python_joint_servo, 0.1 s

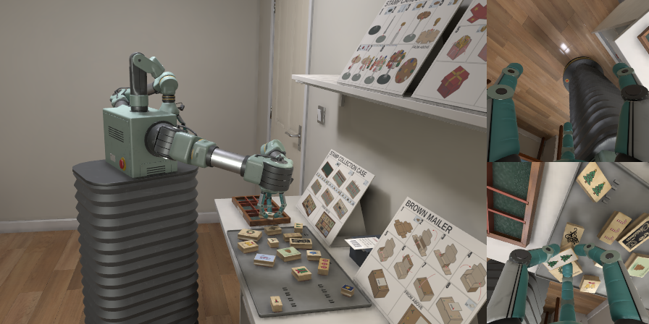R joints 70 62 -75 122 -136 113 -39, 401 -304 907, 0 0 -100, -49 -87 0, 27, tips 0 -23 146, 18 10 146, -19 10 147. L joints 110 73 -78 133 -115 137 -27, 304 330 1114, 0 0 -100, 76 -65 0, 142, tips 0 82 147, 71 -41 147, -71 -41 147. Torso joints 376. Base. Camera -599 -1502 1507, 57 78 -25, 81 -58 2
right.servo_j([1.217, 1.084, -1.311, 2.127, -2.380, 1.964, -0.682])
right.gripper.move(0.027)
right.move_thumb(0.000, -0.023, 0.146)
right.move_index(0.018, 0.010, 0.146)
right.move_middle(-0.019, 0.010, 0.147)
left.servo_j([1.922, 1.269, -1.361, 2.324, -2.015, 2.399, -0.472])
left.gripper.move(0.142)
left.move_thumb(0.000, 0.082, 0.147)
left.move_index(0.071, -0.041, 0.147)
left.move_middle(-0.071, -0.041, 0.147)
torso.move(0.376)
base.move(0.000, 0.000, 0.000)

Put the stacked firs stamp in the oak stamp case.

right.servo_j([1.308, 0.834, -1.387, 1.963, -2.403, 1.993, -0.838])
right.gripper.move(0.012)
right.move_thumb(0.000, -0.019, 0.145)
right.move_index(0.015, 0.008, 0.145)
right.move_middle(-0.015, 0.006, 0.144)
left.servo_j([1.922, 1.270, -1.360, 2.325, -2.014, 2.398, -0.472])
